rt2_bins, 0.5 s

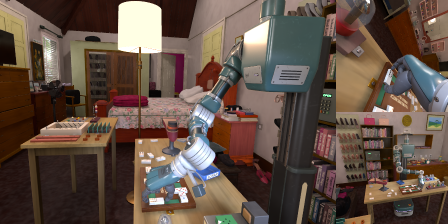R 425 123 831, 8 -42 -91, 99 14 2, 34, tips 15 13 125, 15 80 125, 7 44 68, -9 41 61, -21 40 55. Base. Camera 411 699 1217, -2 -99 -17, -100 2 3

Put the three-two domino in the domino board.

0 131 118 149 129 128 122 153 129 126 128 128 131 128 128 128 131 128 128 130 128 128 130 128 128 128
